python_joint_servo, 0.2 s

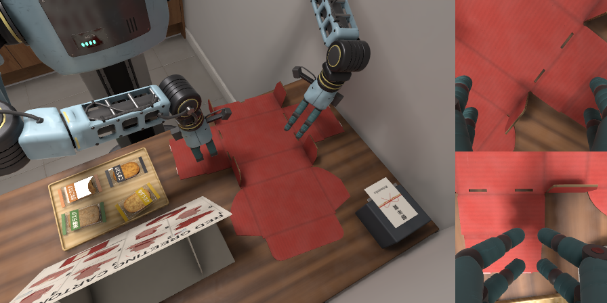R joints 89 7 -102 99 84 -68 105, 374 98 109, 4 19 -98, 98 -20 0, 12, tips 18 -14 131, 19 14 131, -19 14 131, -19 -14 131. L joints 93 77 -104 99 98 -82 -47, 428 387 119, -10 -13 -99, -40 91 -8, 112, tips 18 66 131, 19 -67 131, -19 -66 131, -19 66 131. Torso joints 690. Base. Camera 732 -71 774, -42 28 -87, 52 86 3
right.servo_j([1.554, 0.130, -1.774, 1.735, 1.462, -1.181, 1.834])
right.gripper.move(0.012)
right.move_thumb(0.018, -0.014, 0.131)
right.move_index(0.019, 0.014, 0.131)
right.move_middle(-0.019, 0.014, 0.131)
right.move_ring(-0.019, -0.014, 0.131)
left.servo_j([1.619, 1.347, -1.807, 1.722, 1.711, -1.425, -0.816])
left.gripper.move(0.112)
left.move_thumb(0.018, 0.066, 0.131)
left.move_index(0.019, -0.067, 0.131)
left.move_middle(-0.019, -0.066, 0.131)
left.move_ring(-0.019, 0.066, 0.131)
torso.move(0.690)
base.move(0.000, 0.000, 0.000)

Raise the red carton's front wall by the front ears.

right.servo_j([1.569, 0.204, -1.830, 1.901, 1.442, -1.232, 1.926])
right.move_index(0.019, 0.014, 0.130)
right.move_middle(-0.019, 0.014, 0.132)
left.servo_j([1.623, 1.460, -1.794, 1.892, 1.571, -1.431, -1.140])
left.move_ring(-0.019, 0.067, 0.131)
